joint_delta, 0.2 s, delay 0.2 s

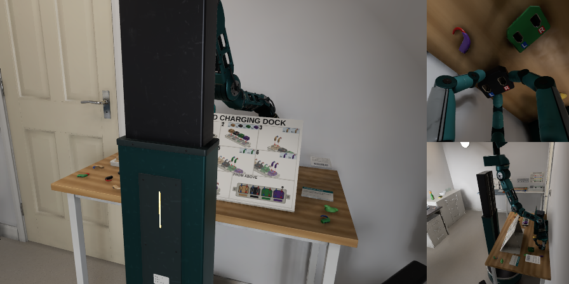R joints 21 18 62 -36 -58 -115, 468 -208 50, 1 1 -100, -29 96 1, 45, tips 0 -33 152, 25 15 152, -26 15 152. Torso joints 840. Base. Camera -760 -312 446, 92 28 -27, 30 -95 3

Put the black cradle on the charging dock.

R535438788658321397485t500513495i487492495m514491495 B500500500
